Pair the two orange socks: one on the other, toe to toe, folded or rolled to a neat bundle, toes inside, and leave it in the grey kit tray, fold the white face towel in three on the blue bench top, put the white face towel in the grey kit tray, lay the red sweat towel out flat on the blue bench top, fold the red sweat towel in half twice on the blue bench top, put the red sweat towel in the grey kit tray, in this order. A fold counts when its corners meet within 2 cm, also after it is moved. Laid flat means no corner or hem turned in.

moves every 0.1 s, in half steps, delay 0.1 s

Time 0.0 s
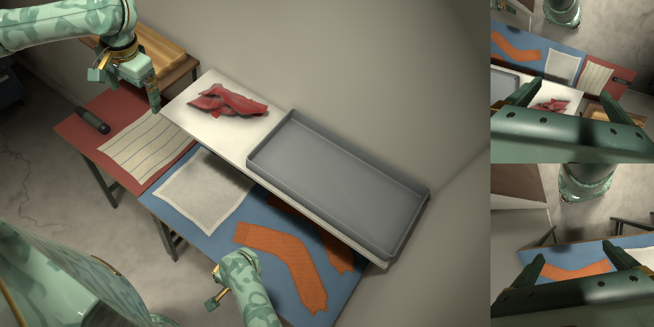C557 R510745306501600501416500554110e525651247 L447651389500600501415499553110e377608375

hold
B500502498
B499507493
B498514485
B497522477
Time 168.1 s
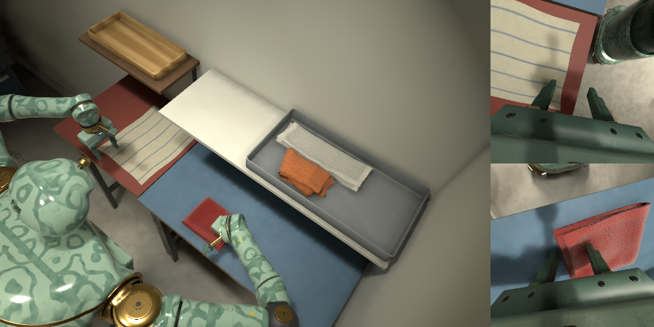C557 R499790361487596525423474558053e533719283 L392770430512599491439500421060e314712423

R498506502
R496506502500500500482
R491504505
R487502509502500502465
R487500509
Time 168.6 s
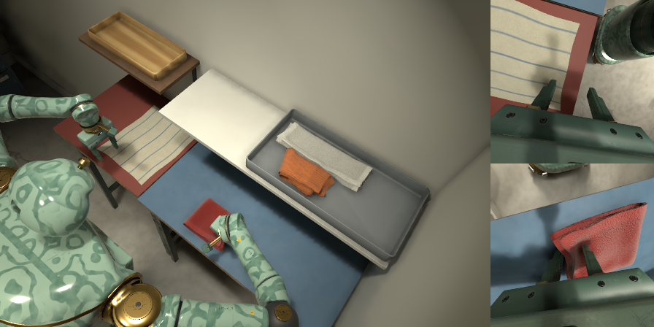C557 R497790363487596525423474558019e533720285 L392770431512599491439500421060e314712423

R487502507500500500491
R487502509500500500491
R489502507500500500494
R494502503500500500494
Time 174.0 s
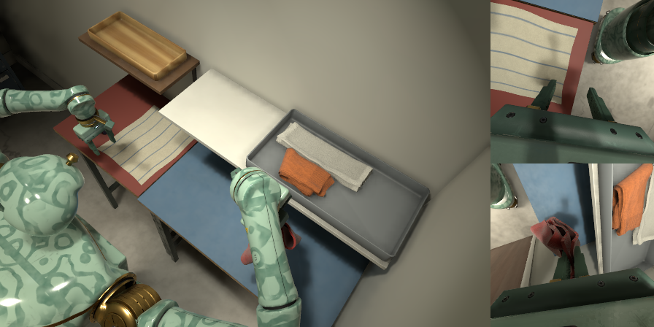C557 R529688334529594517558469575009e524671263 L392758430512599491439501421060e314703421

R500456500e492454495 L500456500e501462494
R500456500e492452495 L500456498e499460494
R500456500e492454497 L500458498e501460494
R500456500e492454497 L500458500e501460494
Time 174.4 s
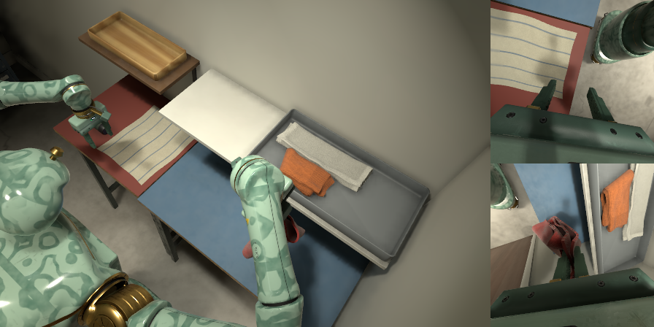C557 R529679334528594518558469575009e522661262 L392748430512599491439501421060e315694420

R500458500e492454497 L500456500e499460494
R500458500e494456497 L500458500e499462494
R498458498e494454497 L500458500e501462494
R500456498e494452497 L500456500e501458494
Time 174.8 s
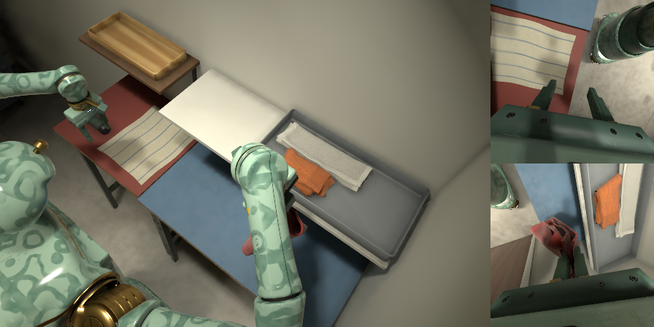C557 R529670335528594518558468575009e521651262 L392739430512599491439501421060e315686419

R500456500e494452499 L498456498e501458494
R500454500e494450499 L498456500e501458494
R500456500e494450499 L500456500e500458496
R500458500500500500500e494452499 L500458500e502458496
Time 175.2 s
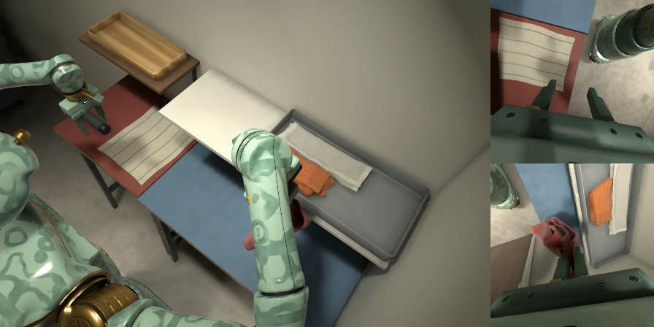C557 R529660335528594518558469575009e519640261 L392729430512599491439500421060e315677417

R500468500e496458500 L500468500e502464496
R500480502e498470498 L500480500498500500500e500474496
R500490500 L500490500
hold
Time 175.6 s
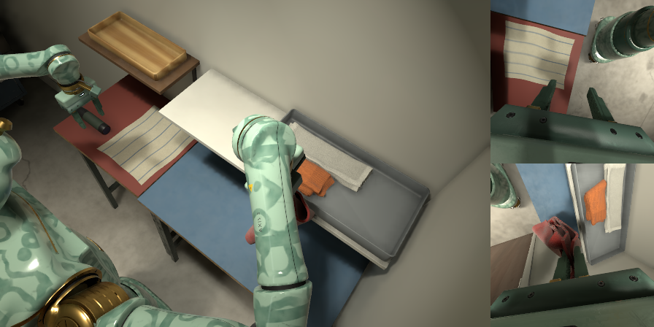C557 R529654335528594517558469575009e519634261 L392724431512599490439500421060e316671417

R500498500
hold
hold
hold
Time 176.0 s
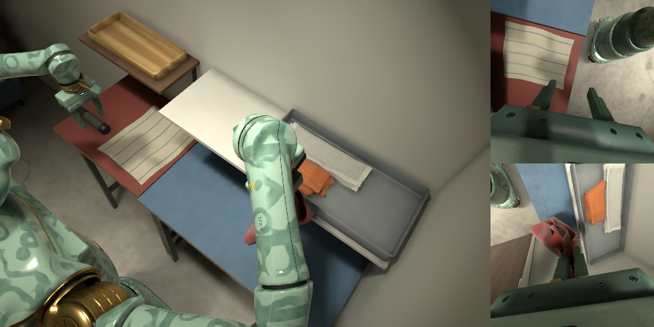C557 R530654335528594517558469575009e519634261 L392724431512599490439500421060e316671417

hold
hold
hold
hold
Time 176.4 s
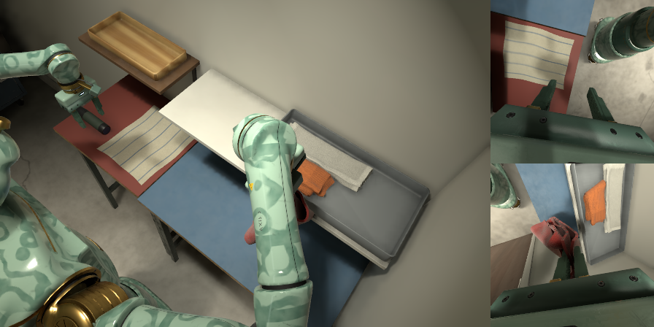C557 R530654335528594518558469575009e519634261 L392723431512599490439500421060e316671417

hold
hold
hold
R504498502
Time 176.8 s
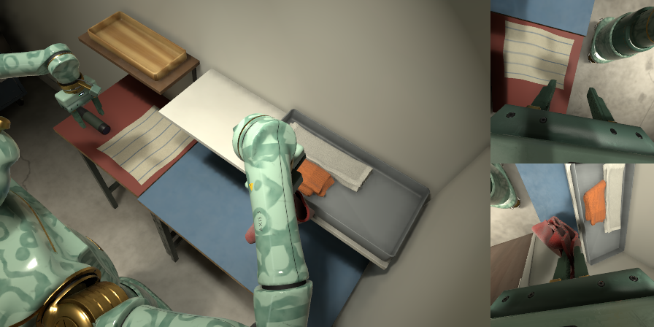C557 R529654335528594518558469575009e519634261 L392723431512599490439500421060e316671417

R507498507
R511498511
R516498516
R522498522
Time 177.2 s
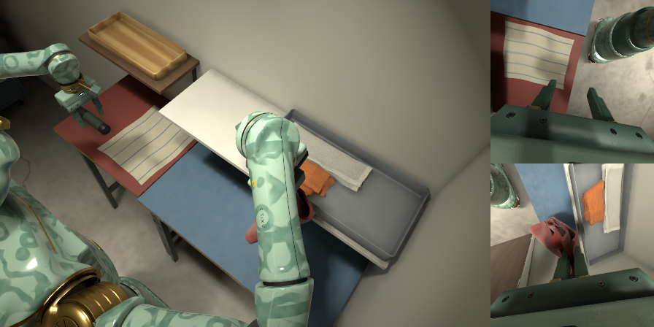C557 R531654337528594517558469575009e519633263 L392723431512599490439500421060e316671417

R525498529
R531498533
R534498538
R536498538
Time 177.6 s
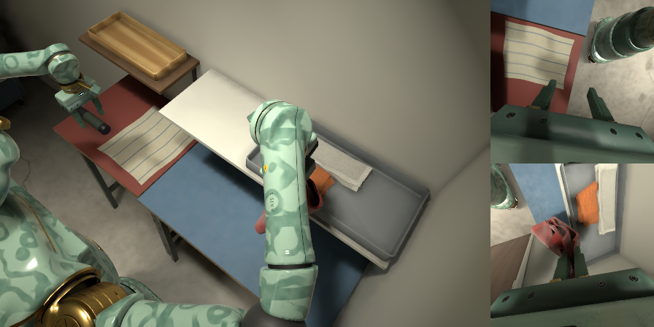C557 R539654345528595517558469576009e519632270 L392723431512599490439500421060e316671417

R534498536
R533498534
R527498531
R521496524
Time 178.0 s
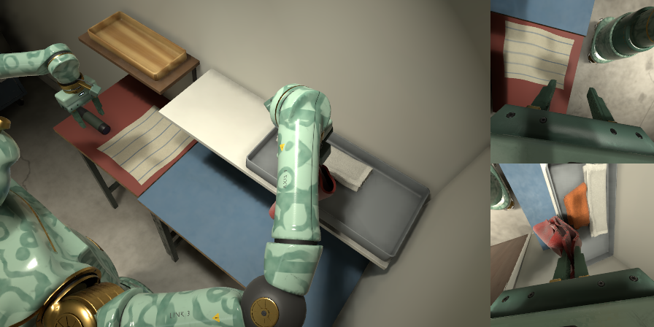C557 R545654352528595517558469576009e519631278 L392723431512599490439500421060e316671417

R518498518
R513498513
R507498509
hold
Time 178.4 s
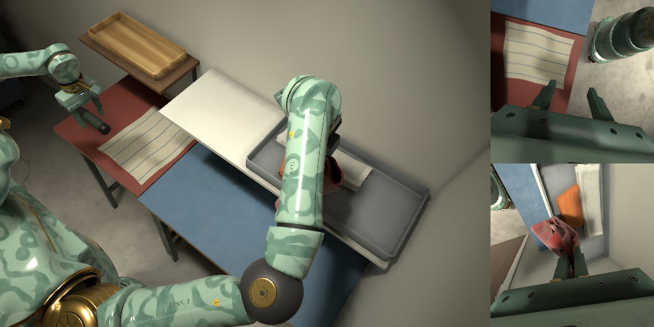C557 R548654356528594517558469575009e518630282 L392723431512599490439500421060e316671417

R500498500
hold
hold
hold
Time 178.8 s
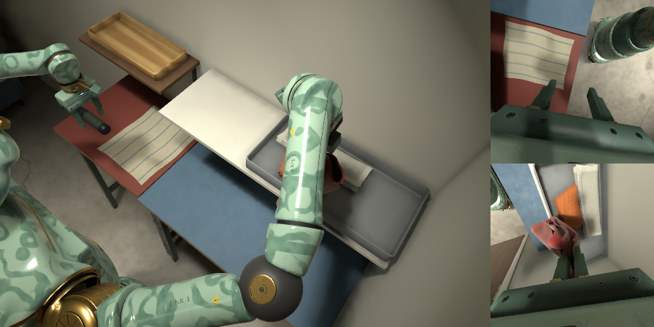C557 R549653356528594517558469575009e518630282 L392723431512599490439500421060e316671417

hold
hold
R500498498
hold
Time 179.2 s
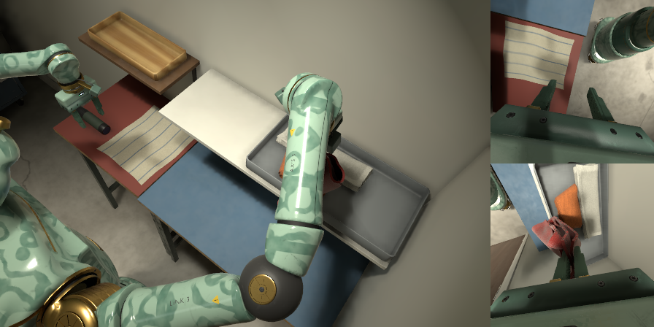C557 R549653356528594517558469575009e518630282 L392723431512599490439500421060e316671417

hold
hold
hold
hold
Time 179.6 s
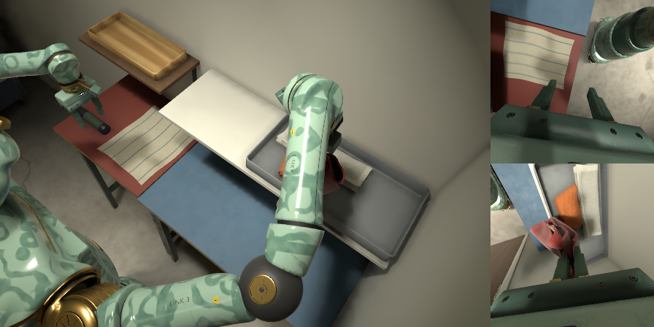C557 R549653356528594517558469575009e518630282 L392723431512599490439500421060e316671417

hold
hold
hold
hold
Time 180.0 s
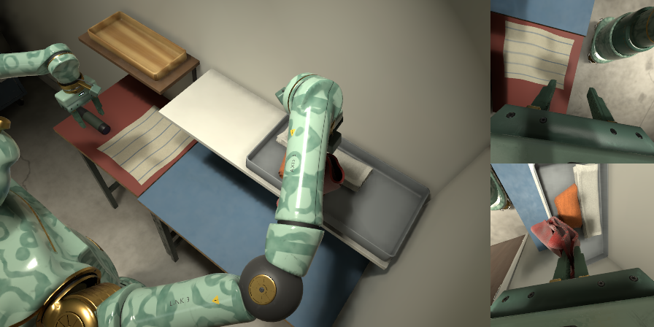C557 R549653356528594517558469575009e518630282 L392723431512599490439500421060e316671417

hold
R492498495
R485498490498502500500
R474498483498502502500
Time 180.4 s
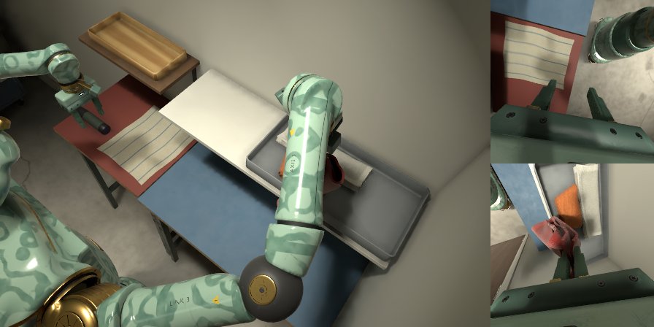C557 R548653355528594517558469575009e518630281 L392723431512599490439500421060e316671417

R464496476
R453496469498500502500
R443496466
R433500467498500502500
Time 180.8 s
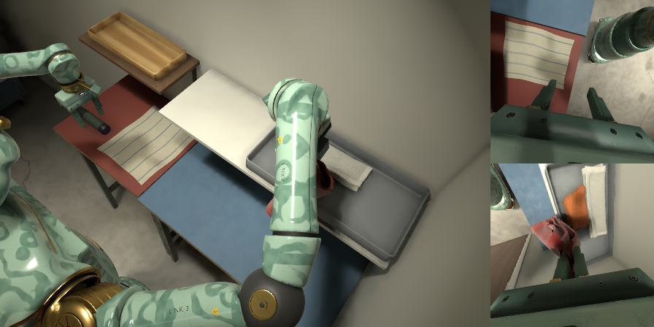C557 R539653350528595516558470576009e518630274 L392723431512599490439500421060e316671417

R425504472498500504500
R419510483
R418516495
R419524509500502500500
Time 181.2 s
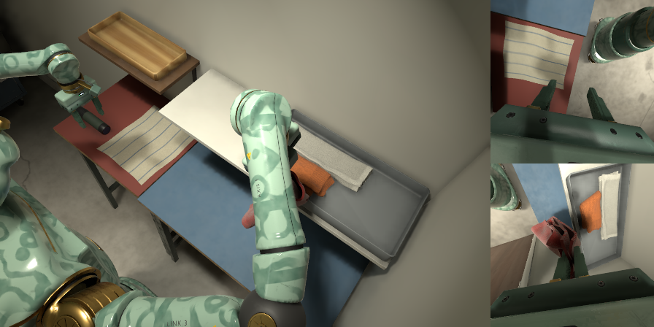C557 R523655345527595515558471576009e518630271 L392723431512599490439500421060e316671417

R417530521
R420536534502500500500
R423540544504500500500
R428544551504500498500e500516570
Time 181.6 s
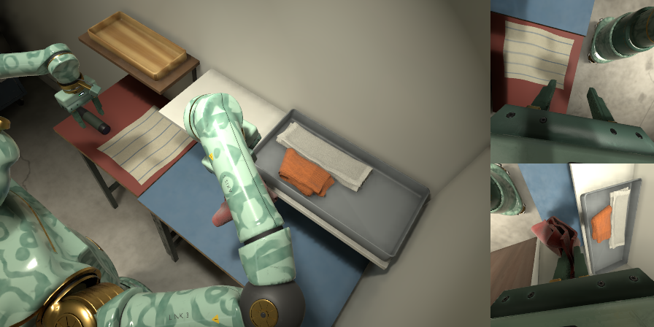C557 R506662350528595516558470576009e519631281 L392723431512599490439500421060e316671417

R432546553504500498500
R436548555504500498500
R439550558504500498500
R441552558504500496500
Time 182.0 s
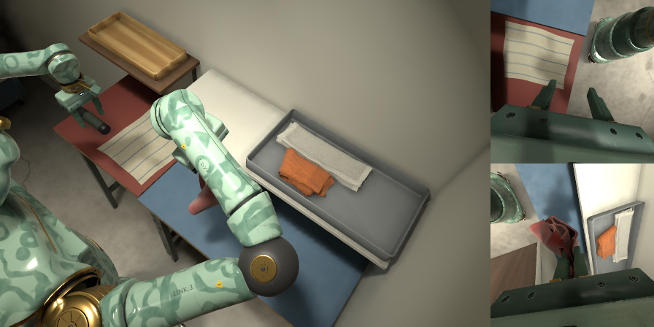C557 R492672362530594518558467575009e517634297 L392723431512599490439500421060e316671417

R443554560506500497500
R445554562506500497500
R445552560
R450548555504500498500
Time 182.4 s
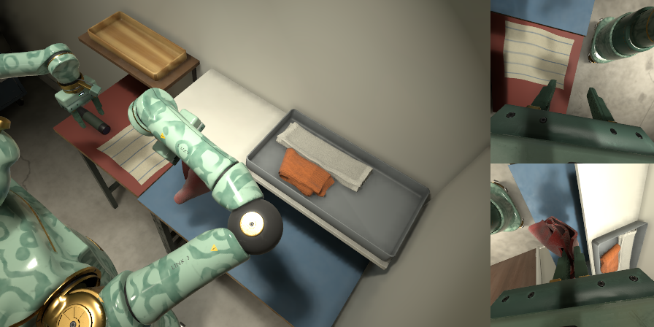C557 R479684375532592521557464574009e510639314 L392723431512599490439500421060e316671417

R454542549506500497500e469530559
R463534540
R470528533504500498500
R480520522
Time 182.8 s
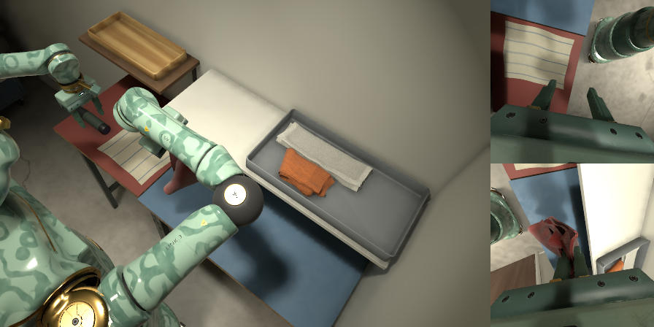C557 R470692385533591523556461573009e504644325 L392723431512599490439500421060e316671417

R488512515
R493504507
hold
R500498498502500498500
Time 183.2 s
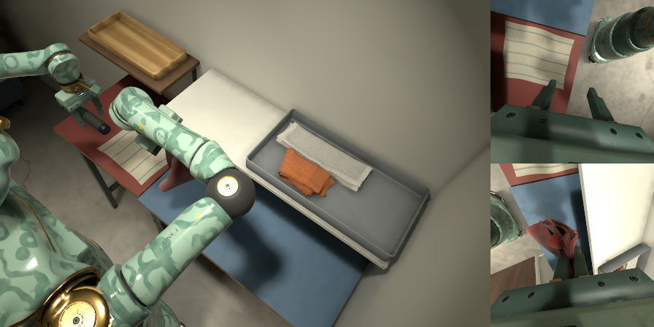C557 R467695388534591524556461573009e503645327 L392723431512599490439500421060e316671417

hold
hold
hold
R500502500 L500502498
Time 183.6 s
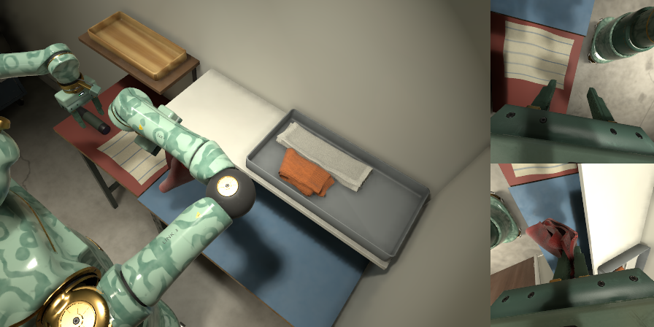C557 R468695388534591524556460573009e503645327 L392723431512599490439500421060e316671417

R500510500e500500500 L500510498e500514500
R500522500e500504500 L500522500e500528502
R500534500e500512502 L500534500e500538504
R500542500e502522504 L500542500e500544504
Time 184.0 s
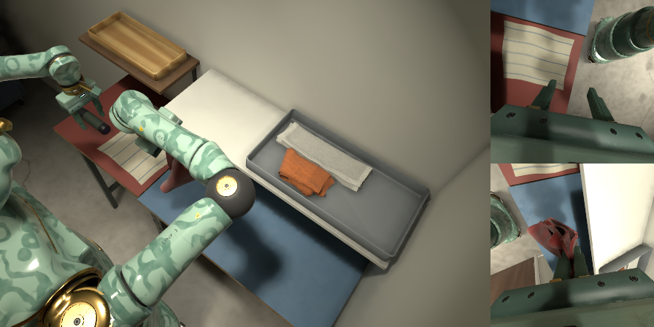C557 R468699388534591524556460573009e503647327 L392727431512599490439500421060e316676417

R502550500e504528504 L500552500e500546504
R500550500500500500500e503532506 L500554500e500548504
R500546498e503532506 L500546500e500546504
R500540500e503530506 L500540500e500542504
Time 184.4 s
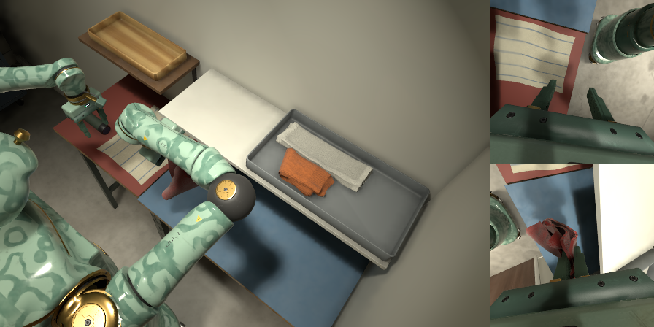C557 R468710389534591524556460573009e503654329 L392738431512599490439500421060e316686418

R500536500e503530506 L498536498e500540504
R500538498e505532507 L500538498e499540506
R500540500e505532507 L500540498e501544506
R500542500e505534509 L500542500e499546506
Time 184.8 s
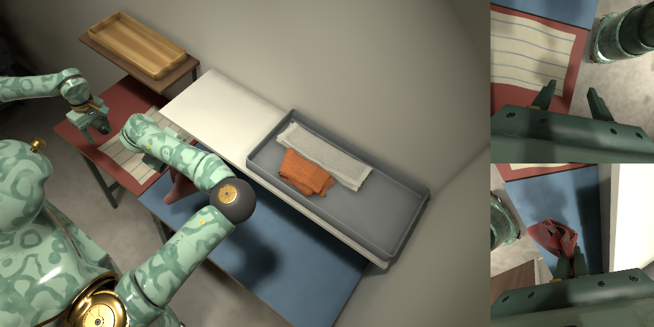C557 R468719389534591524555460573009e504661330 L393747431512599490439500421060e316696419

R500544500e505536509 L498544500e499546506
R500542498500502500500e507536509 L498544500e501546506
R500542498e505534509 L500542500e501546506
R498542498500500500500e505534511 L500542498e501546506
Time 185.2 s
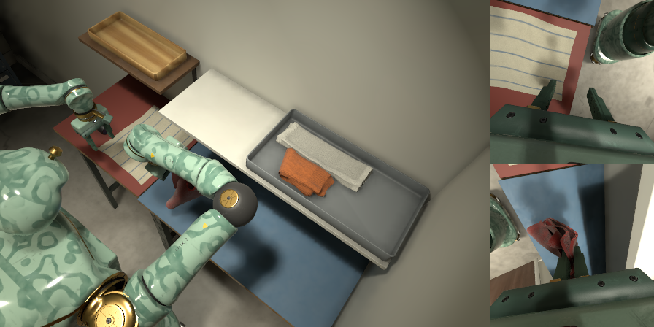C557 R468728389534591524556460573009e506668332 L392757431512599490439500421060e315706420

R498540500e505534511 L498542498e499544506
R500540500e505534511 L498542498e499546506
R500540498e505532509 L500538498e501546506
R498532498e505526509 L500532498e499542506
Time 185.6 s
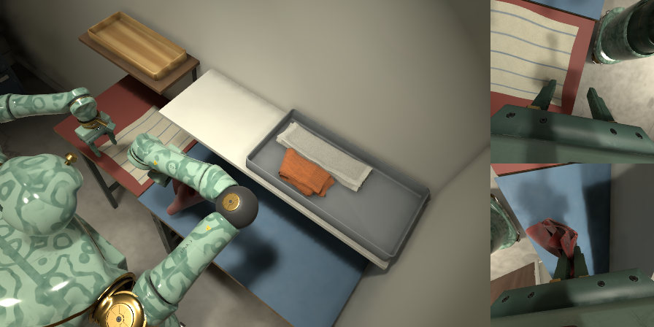C557 R468738389534591524556461573009e507676334 L392766431512599490439500421060e315716422

R498520498e501518506 L500522500e499534506
R498510498e500504502 L498512500e500520504
L498502498
R498498498
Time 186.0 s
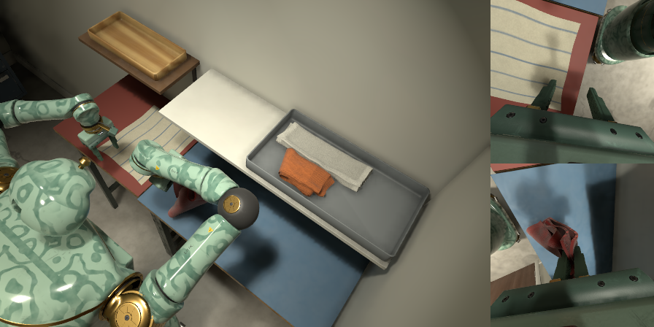C557 R468742389534591524556461573009e507678335 L392770431512599491439500421060e315720422

R498500498502500498500
hold
R500500500
hold
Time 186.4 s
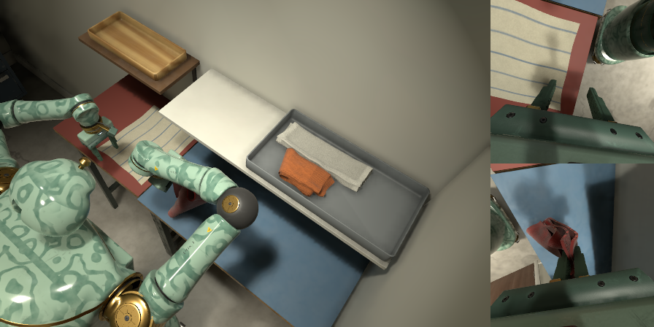C557 R467742388534591524555460573009e507677335 L392770431512599490439500421060e315720422

hold
hold
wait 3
R504504504502500498500
R509508513504500496500
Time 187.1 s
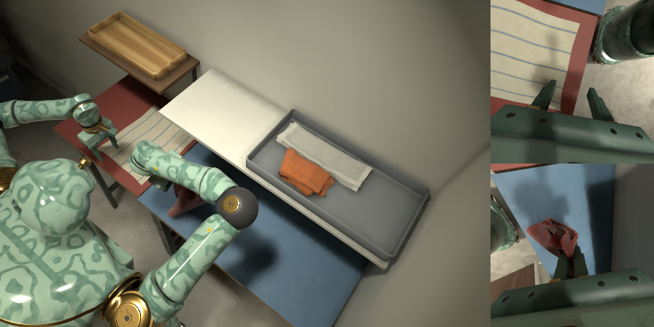C557 R468742389535591525555459573009e507678335 L392770431512599490439500421060e315720422

R513512526509500495500
R518518534511500493500
R520522538513500491500
R520524538513500491500
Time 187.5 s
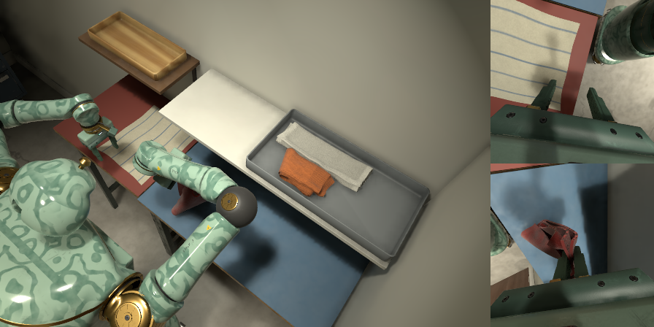C557 R472746396539587530553452570009e506680337 L392770431512599490439500421060e315720422

R511530527511500493500
R505540513
R494548495
R486554482498500502500
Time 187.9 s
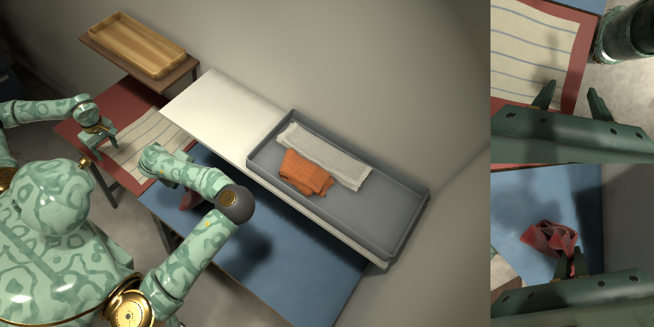C557 R473755399541585534552447567009e505685341 L392770431512599490439500421060e315720422

R481554474493500505500
R477554469491500507500
R473552467491500507500
R472550465489500509500
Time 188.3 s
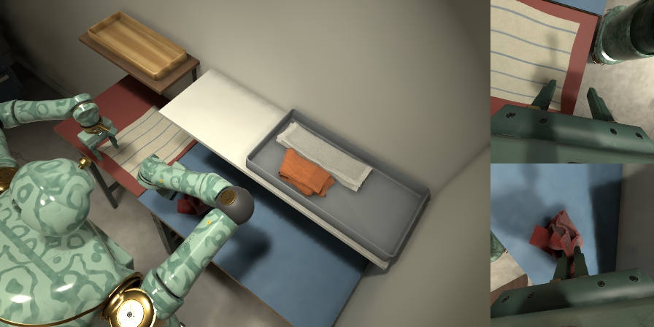C557 R468767393537588529554454570009e505692344 L392770431512599490439500421060e315720422

R472546463489500509500
R472546463489500509500
R473544467487500509500
R481540474489500509500
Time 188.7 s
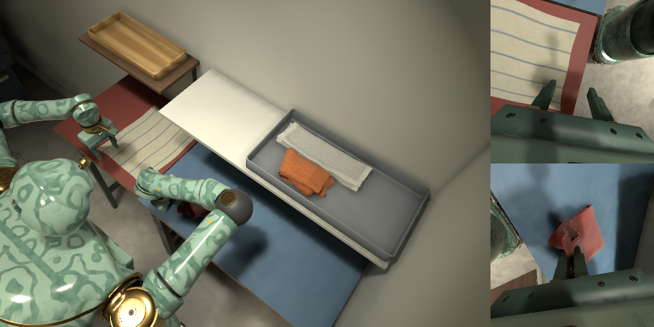C557 R462777386532592521556464574009e505699346 L392770431512599490439500421060e315720422

R490538485491500509500
R496536496493500507500
R504532504493500505500
R507526509
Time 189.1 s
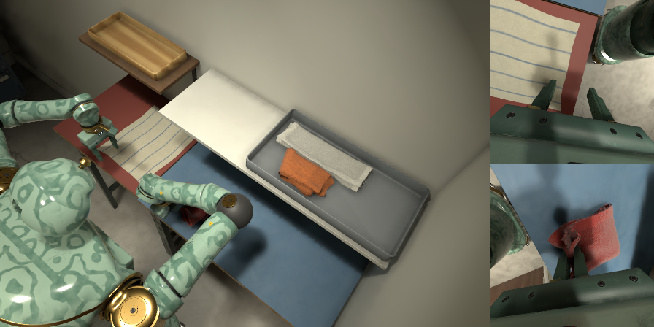C557 R461785384527595516558471576009e506705346 L392770431512599490439500421060e315720422

R507518509498500502500
R506512505498500502500
hold
hold
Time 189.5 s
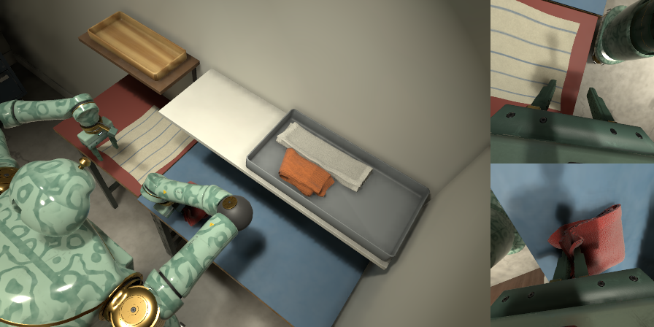C557 R462788386526595515558472576009e506707346 L392770431512599490439500421060e315720422

R500502500
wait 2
R500500500
R500498500
hold
R500500498498500500513
hold
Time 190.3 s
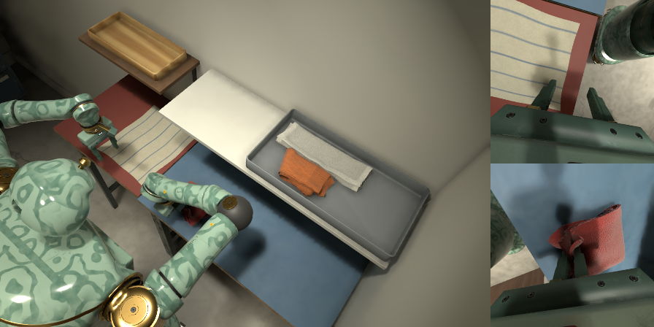C557 R462787386526595515558472576009e506707346 L392770431512599490439500421060e315720422

hold
R500500500
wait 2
R500498500
R502494502
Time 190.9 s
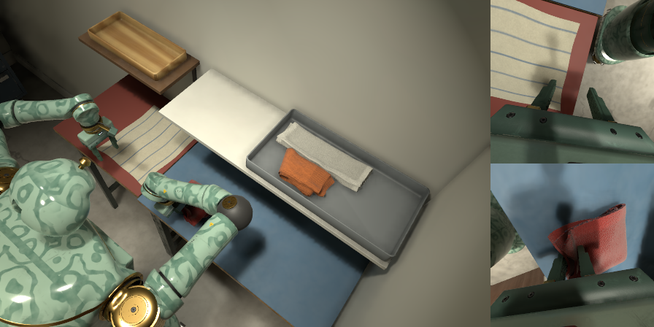C557 R462788386526595514558473577022e506707346 L392770431512599490439500421060e315720422

R504494502
R504494502
R502496502
hold
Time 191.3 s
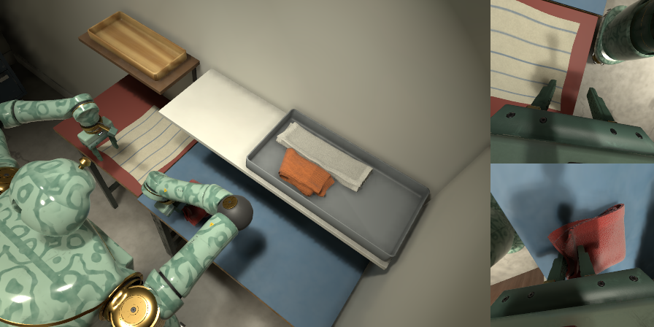C557 R463787386526595514558473576022e506706346 L392770431512599490439500421060e315720422

hold
R498498500500500500490
R500498500500500500490
R500500500500500500491
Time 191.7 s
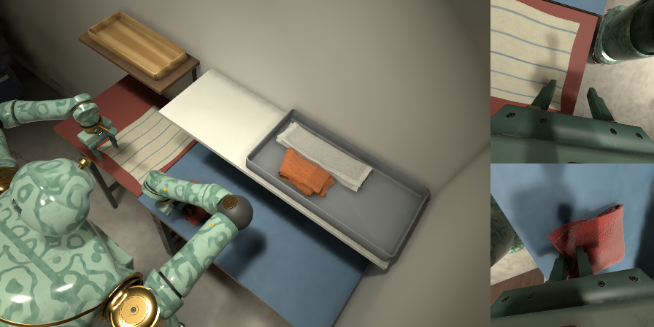C557 R463786387526595514558473577013e506706346 L392770431512599490439500421060e315720422

R500500498500500500494
R500500498500500500495
R500498500500500500495
R500498500502500500495
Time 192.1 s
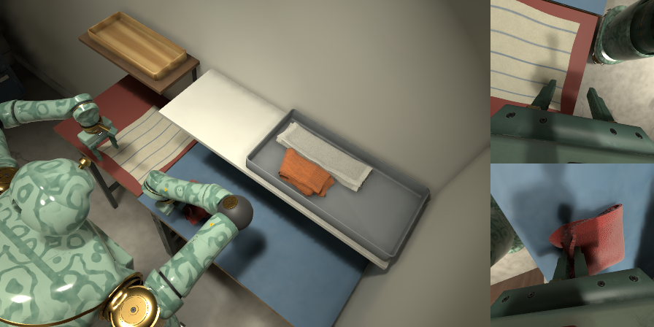C557 R463786387526596514558473577009e506706346 L392770431512599490439500421060e315720422

R502494502
R505488507
R511478513502500498500
R516470522505500494500
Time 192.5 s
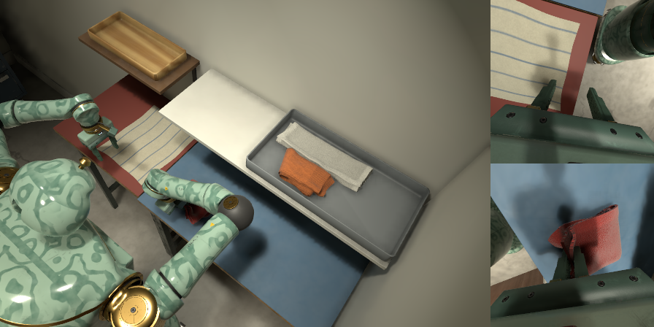C557 R464784388526595515558472576009e506705345 L392770431512599490439500421060e315720422

R525468531507500493500
R532470540509500493500
R535476544511500493500
R539482548513500491500
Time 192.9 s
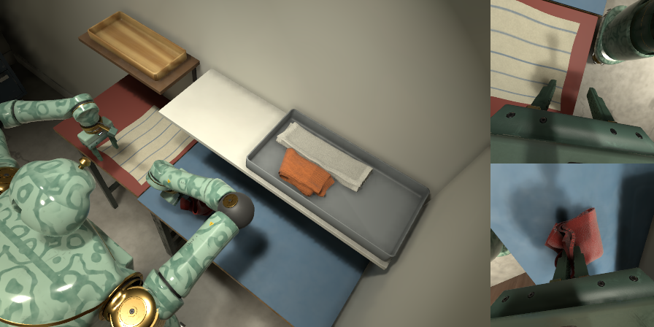C557 R470778396531593520557465574009e506700345 L392770431512599490439500421060e315720422

R539492550513500491500
R539504548513500491500
R535516544511500491500
R532522540511500491500
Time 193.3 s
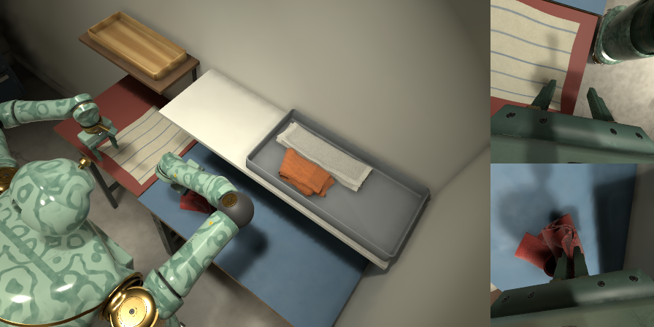C557 R480779408537588528554455571008e506702345 L392770431512599490439500421060e315720422

R523518531509500493500
R514512520507500495500
R507506507
hold
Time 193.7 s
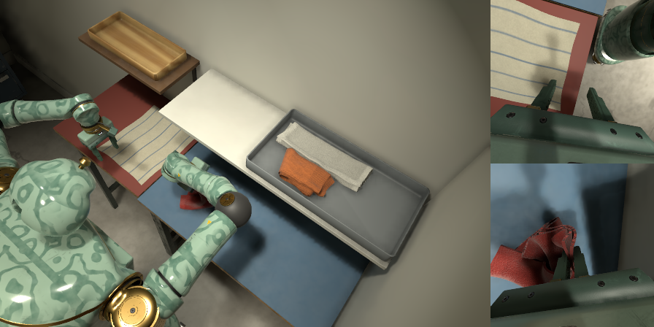C557 R482782412540586531553451569008e505704346 L392770431512599490439500421060e315720422

hold
hold
R506502503
R513504505
R523508509502500500500
